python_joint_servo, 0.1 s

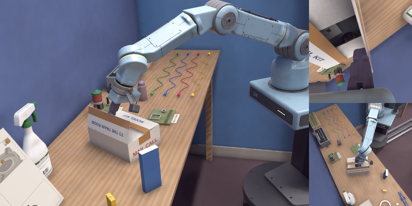R joints -14 60 -4 50 -27 55 66, 814 121 136, 42 -14 -90, 81 51 30, 0. Torso joints 471. Base. Camera 928 1112 642, -23 -87 -44, -95 29 -8
arm.servo_j([-0.243, 1.055, -0.073, 0.877, -0.479, 0.962, 1.144])
arm.gripper.move(0.000)
torso.move(0.471)
base.move(0.000, 0.000, 0.000)

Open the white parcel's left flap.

arm.servo_j([-0.247, 1.137, -0.074, 0.759, -0.479, 0.991, 1.139])
base.move(0.000, 0.000, -0.001)
